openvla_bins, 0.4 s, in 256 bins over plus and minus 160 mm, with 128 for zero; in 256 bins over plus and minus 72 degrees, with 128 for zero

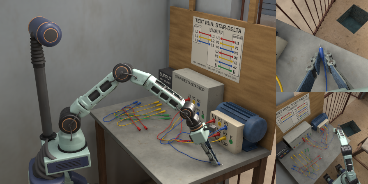R 366 328 1611, 48 86 18, -34 37 -86, 13. Base. Camera 949, -1 -92 -38

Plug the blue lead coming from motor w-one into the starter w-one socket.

126 116 127 128 128 128 0 128 128 128
